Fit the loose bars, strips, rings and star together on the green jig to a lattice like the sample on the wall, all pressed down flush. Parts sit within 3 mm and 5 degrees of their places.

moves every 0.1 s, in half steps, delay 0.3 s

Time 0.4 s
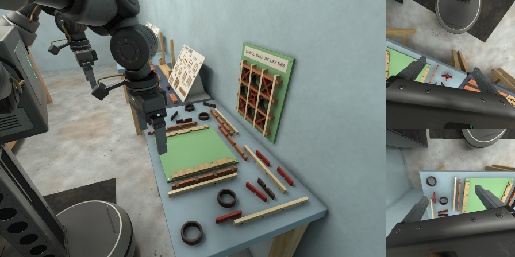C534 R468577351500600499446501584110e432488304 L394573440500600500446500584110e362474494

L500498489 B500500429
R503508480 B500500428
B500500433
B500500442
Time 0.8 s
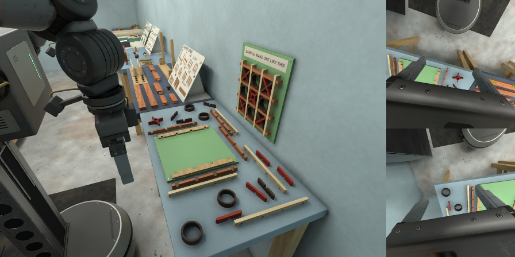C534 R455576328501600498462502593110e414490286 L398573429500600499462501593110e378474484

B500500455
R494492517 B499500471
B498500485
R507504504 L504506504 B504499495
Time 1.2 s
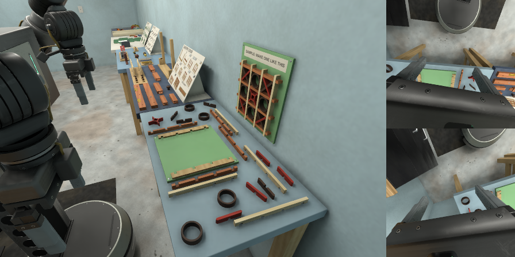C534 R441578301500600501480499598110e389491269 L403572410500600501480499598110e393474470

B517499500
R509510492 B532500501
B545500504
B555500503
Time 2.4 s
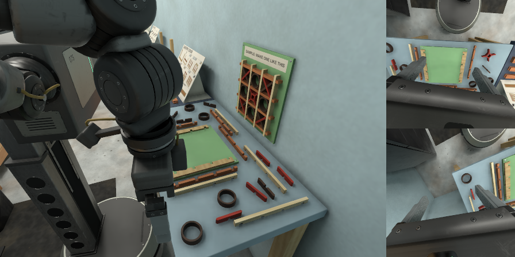C534 R484577306500600500484500599110e426491274 L451573417500600500484500599110e440474474

B512500500
hold
L487498499
hold
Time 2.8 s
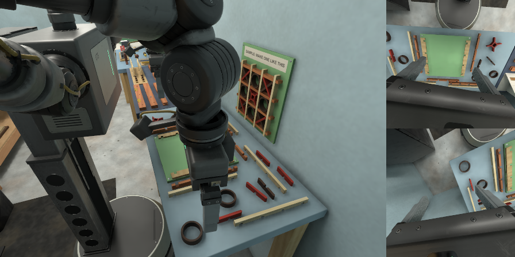C534 R499577309500600499484501599110e443491277 L465573420499600500484500599110e457474477

hold
hold
hold
hold
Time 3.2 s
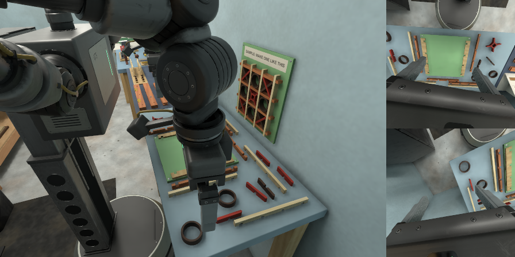C534 R498577309500600499483501599110e444491277 L464572420500600500483500599110e457474477

hold
hold
hold
hold
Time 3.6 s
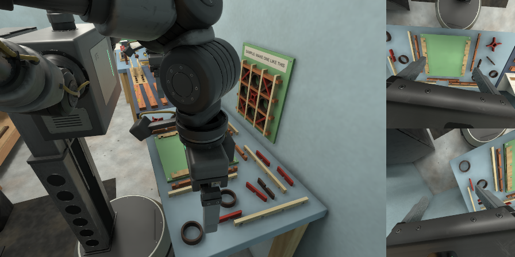C534 R498577309500600500484500599110e444491277 L464573419500600500484500599110e457474477

R496504499 L497502500
R493504493501504499500
R490508487504508499500
R487512482507512499500
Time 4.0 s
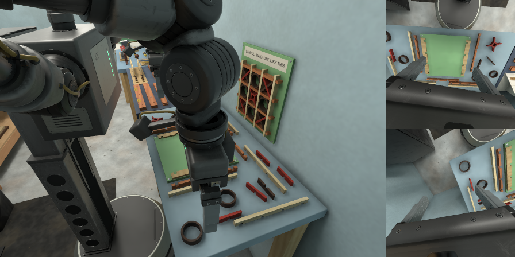C534 R498577309500600500484500599110e444491277 L465573420500600500484500599110e457474477

R485518479509514497500e493520484
R483522477511516497500e489524483
R480528477513518499500e486534477
R478536480516520499500e487546473
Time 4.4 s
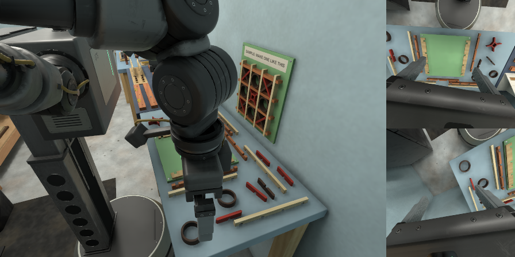C534 R497579307501600503490497599110e442494273 L464573420500600500484500599110e457474477

R477544486517522500500e487556470
R477552494520522500500e489564472
R477560503521518502500e493566476
R479564518523516503500e502574479
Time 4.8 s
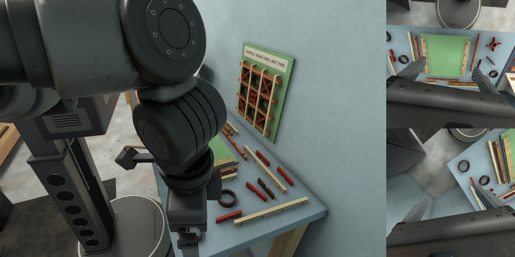C534 R494585303503599513503486599110e435503266 L464573420500600500484500599110e457474477

R483570534525514506500e514592480
R490574552525510506500e526612483
R495574569525506506500e542626495
R502572591525500509500
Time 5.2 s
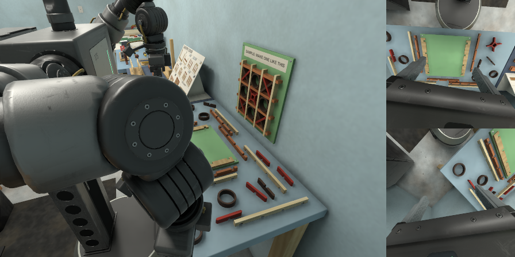C534 R491598305504596529516471594110e430519260 L464573420500600500484500599110e457474477

R511562608524494507500e578646516
R511556622521490507500e590638532
R513542630518486504500e602614546
R510532633514480506500e611592559
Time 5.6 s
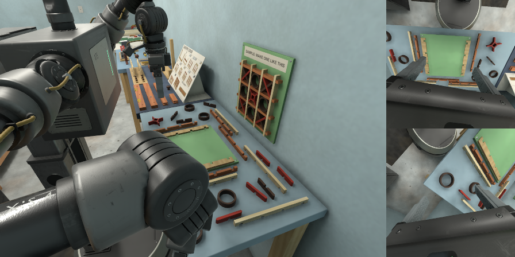C534 R492612321499589546521455587110e435538258 L464572420500600500484500599110e457474477

R510520633510476504500e621568571
R506512632504474501500e625546581
R503506623499472499500e625522590
R499502613493472496500e620504596
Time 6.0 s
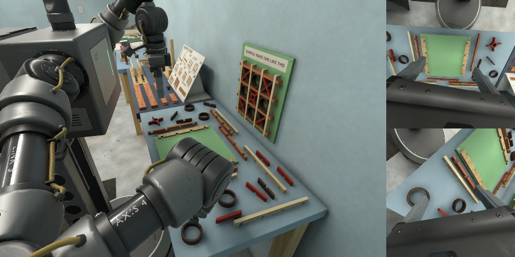C534 R494621348489582556514445583110e452560265 L464573420500600500484500599110e457474477

R497498602489470494500e614482598
R497496588486470491500e605470604
R500494571482472487500e594456604
R501492555479474484500e579444597
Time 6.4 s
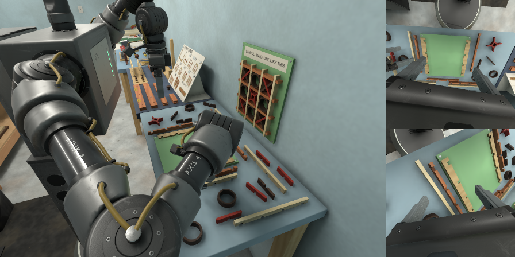C534 R495622373479583551496447585110e475565282 L465573420500600500483500599110e457474477

R503492542477476483500e567432594
R508492531476480484500e556432594
R513492521475482483500e545432588 Le508508506
R514492511476484481500e535434578
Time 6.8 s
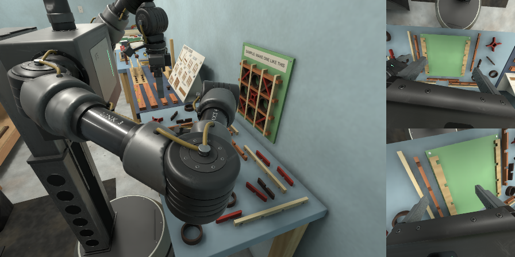C534 R495621387478591534474461588110e494556302 L464573420500600500483500599110e457474477

R516490504479486481500e524438567
R516486502480488483500e517442565
R516488499483492486500e511450557
R514492494485494487500e508462542
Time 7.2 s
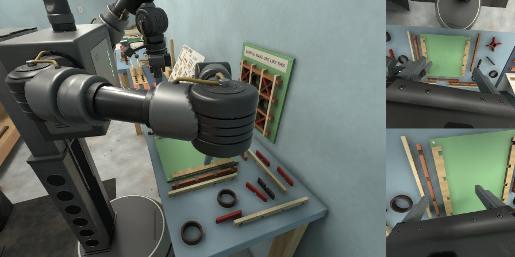C534 R498619391487598515459480589110e503542319 L464573420500600500484500599110e457474477

R514492494489494489500e504470535
R509494497492496491500e503480528
R503496497494498494500e501490521
hold
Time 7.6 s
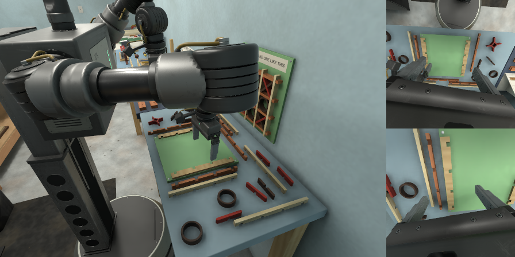C534 R502616391497600503452496588110e505530330 L464573420500600500484500599110e457474477

hold
hold
hold
hold
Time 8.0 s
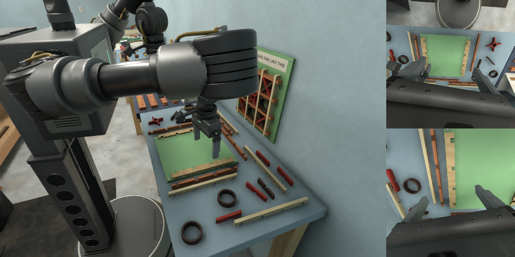C534 R503616391500600500451500587110e505526333 L464573420500600500484500599110e457474477

hold
R494502500
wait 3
R497514489500506500500e500502494 L503508506500494500500
R497532472500514500460e497504486 L511516514500488500460
R499554450500522500460e496528465 L528530528501476499460
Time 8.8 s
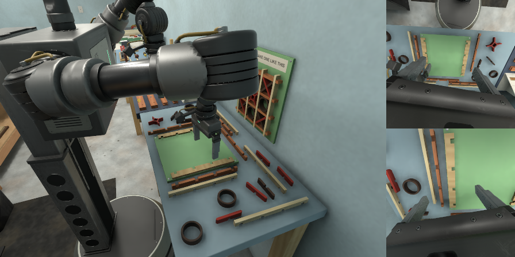C534 R503616390500600500451500587110e505526333 L464573420500600500484500599110e457474477

R498566441500528500460e495550455 L545542540500462497460
R497548458500520500460e496540467 L562558554500448497460
R497520483500508500460 L575568567500440497460
R497502500500500500460 L577572575500436497467
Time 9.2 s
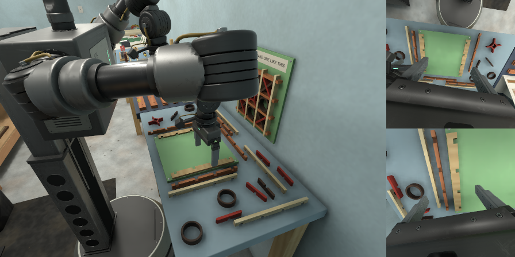C534 R503622385500600500459500591107e505528329 L467576423500600500475500597093e460476479

R497500503500500500469 L576572577499436496500
L577574573500434494500
L579574568500434494500e536568543
L579572568499434496500e532568538
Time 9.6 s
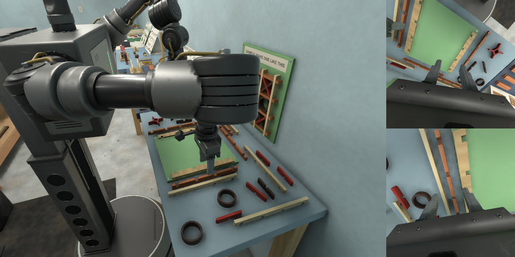C534 R503628380500600500467500594049e504532324 L483589436501600501438500578036e468487488

L579572571499436496500
L579574574499436496500
R496500501 L579572574499436496500
L579572571497434494500
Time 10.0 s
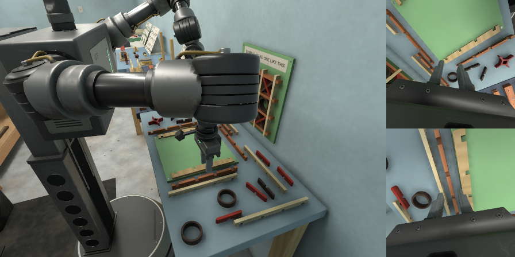C534 R504628380500600500467500594032e504532324 L499604451503600501409502541032e474500498

L579570568499436493500e520594526
L562556557499448493500e515584518
L542540540499464496500
L522520520500480497500
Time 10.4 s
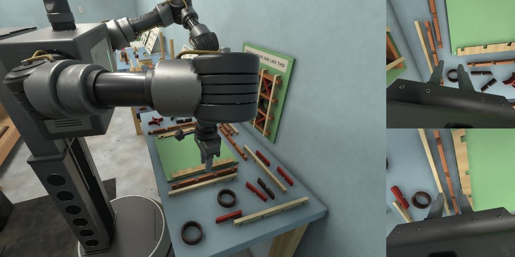C534 R503628380500600500467500594032e504532324 L516619467504600502400504495032e478515506

hold
hold
hold
hold
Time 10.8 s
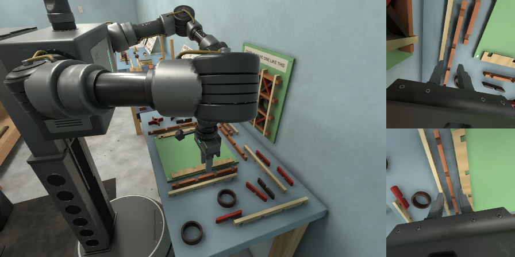C534 R503628380500600500467500594032e504532324 L526628476506600502405506468032e480526510

hold
L494502500
hold
hold
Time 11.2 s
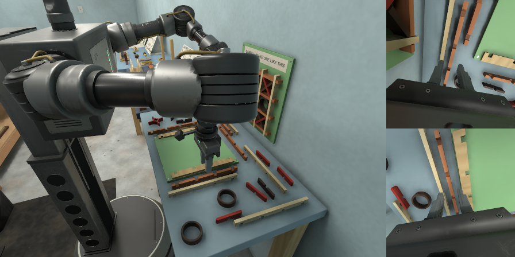C534 R503628380500600500467500594032e504532324 L526628476506600503406507467032e480526509

hold
R497522500499500499490
R496542501 L496500499
R496552501
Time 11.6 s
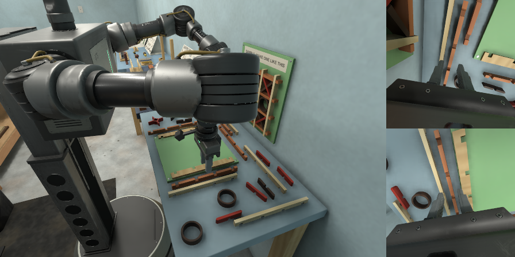C534 R503628380500600500467500594032e504532324 L526628476506600503406507467032e480526510

R497548500
R497540500
R497530500
R497520500
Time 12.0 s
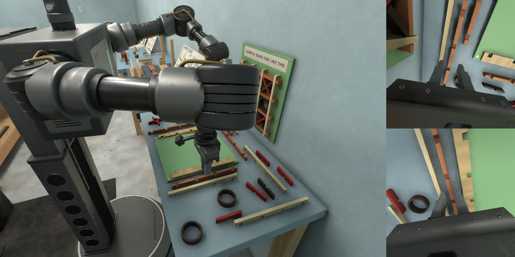C534 R503635380500600500467500594022e505538326 L526628476506600503406507467032e480526510

R497512500500500500478
R497506500
R497504500
hold
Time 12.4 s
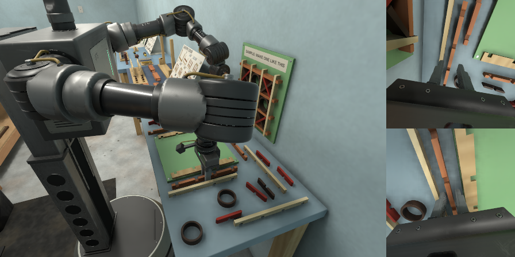C534 R503641380500600500467500594022e505543326 L526628476506600503406507467032e480526510

hold
hold
R497498500
R497484500
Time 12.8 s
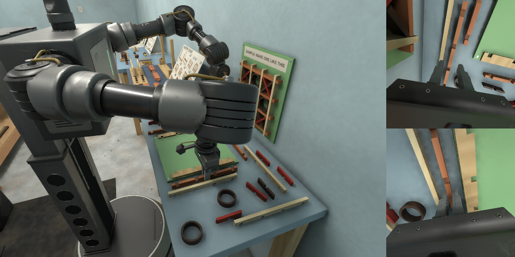C534 R503642380500600500467500594009e505543326 L526628476506600503406507467032e480526510

R497464500
R496450501500496500500
R496446510500490500500e500458511
R494462525500474500500e505466525
R494482542500458500500
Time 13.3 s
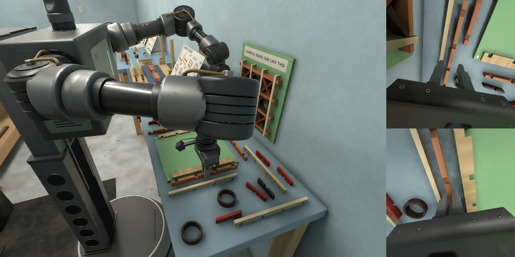C534 R503637380500600500467500594009e505541326 L526628476506600503406507467032e480526510

R494490557500444500500
R493494564500436500500
R491492568500434500500
R491494568500434500500
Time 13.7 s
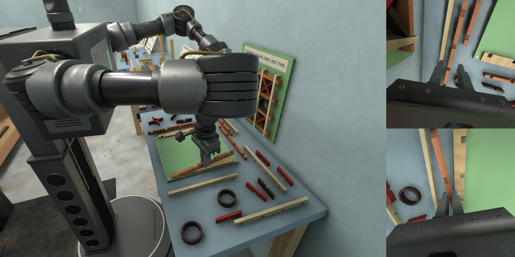C534 R503630385500600500451500587009e506534330 L526628475506600503406507467032e480526510

R491496568500432500500e504492575
R493498566500432500500e501492572
R493500566501432499500e498494569
R491500565501432499500
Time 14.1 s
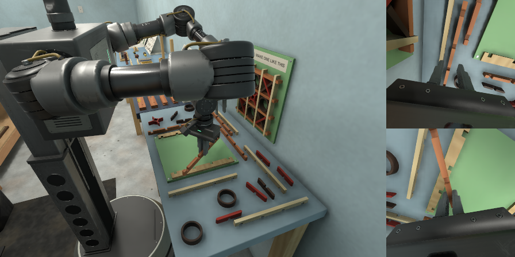C534 R501628400500600500413500549009e508532344 L526628476506600503406507467032e480526510

R491500565500432500500
R493502564500436500500
R493502552500448500500
R494500537501462499500
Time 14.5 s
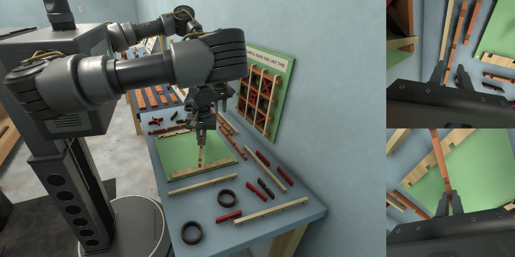C534 R500628414500600500400500502009e507530359 L526628476506600503406507467032e480526510

R496500518501480499500
hold
hold
R499502499500500500500
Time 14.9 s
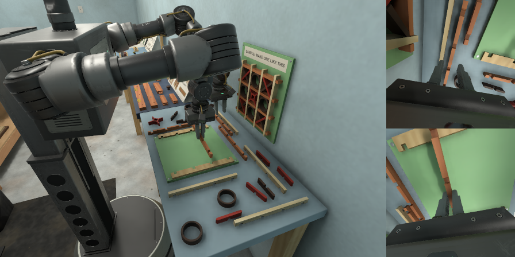C534 R499628424500600500405500468009e505529370 L526628476506600503406507467032e480526510

R497502500
L496504501499500499489
R494516500 L493520499
R494532500 L492538497
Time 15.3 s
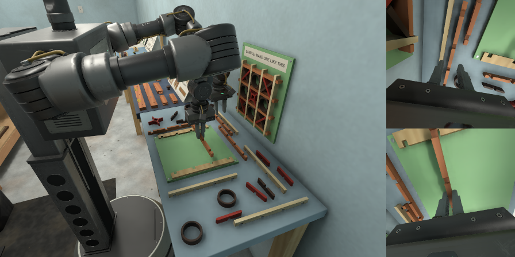C534 R499628424500600500406500467009e505529371 L526628476506600503406507467032e480526510

R497538500 L496550499
R497534500500500500500 L500550500
R497526500e500516508 L500540500
R497520500e500512506 L497530500
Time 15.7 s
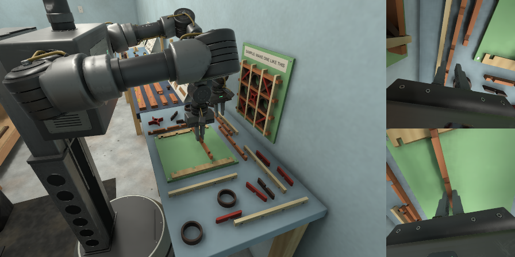C534 R499633425500600500406500467009e505532372 L525633475507600502406507467021e480529510

R497514500 L497520500
R496514499 L497512500500500500479
R496514499 L499504499
R496514499
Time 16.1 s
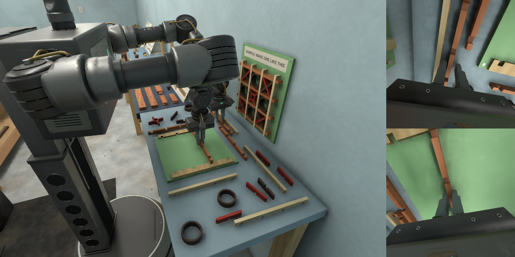C534 R499638425500600500406500467009e505535373 L526641475507600502406507467021e482535509

R496508499
R496506499
R496504499 L499502501
hold
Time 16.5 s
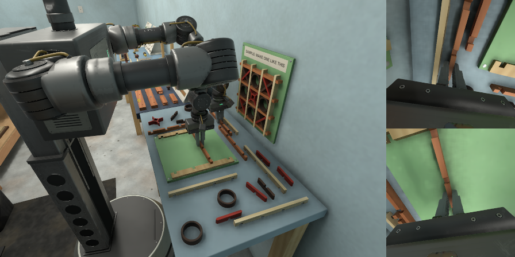C534 R499639425501600500406500467009e505537373 L526642475507600502406507467009e482537508

hold
hold
R499500499500500500500
hold
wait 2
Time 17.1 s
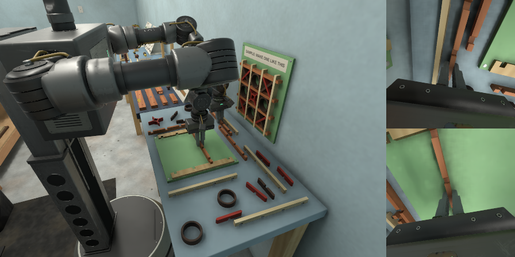C534 R499639425500600500406500467009e505537373 L526642476507600502406507467009e482537509

R497502500500500500511
hold
R496502499
R496504499
hold
R497500500 L496488499
L494470500
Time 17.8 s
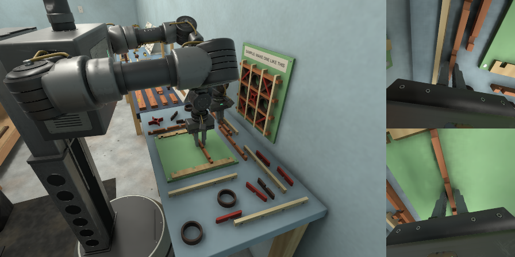C534 R499639425500600500406500467020e505537373 L526642476507600502406507467009e482536509

R496496499 L490452501
R496494499 L483442503
R497482500 L460448511
R497468500 L435466522500500503500
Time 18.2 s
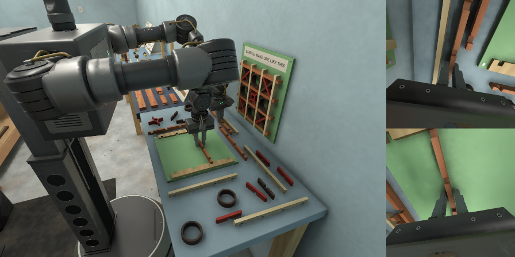C534 R499639425500600500406500467020e505537373 L526639475507600502406507467009e481534509

R501466501 L415478528
R506476503500500500512 L402476523
R525484506 L401474508499500504500
R555482510 L404472494e481476524
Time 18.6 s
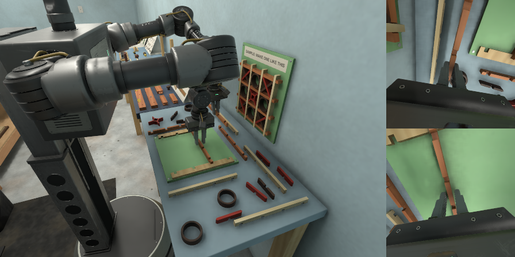C534 R499635424500600500406500466020e505534372 L518629478507600502406507467009e477526516

R578482516 L411478475
R592484519 L415484460500500503500
R596490520 L423492444499500504500
R599496520e485512556 L427498432
